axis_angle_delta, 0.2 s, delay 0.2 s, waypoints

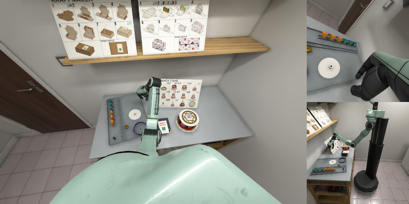R 563 -386 1014, 1 -17 -99, 94 35 -5, 11, tips 20 35 149, 20 78 150, 8 52 89, -14 49 80. Base. Head -43 52. Camera 85 -51 1702, 45 -42 -79, -68 -73 0

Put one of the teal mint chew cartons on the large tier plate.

position: 4.4 2.7 -0.2; rotation: -0.61 -0.26 0.75 7.4; gripper: 1.1; thumb: 0.0 0.0 0.0; index: 0.0 0.1 0.0; middle: 0.0 0.0 0.1; ring: 0.0 0.0 0.1
base: 0.0 0.0 -0.1
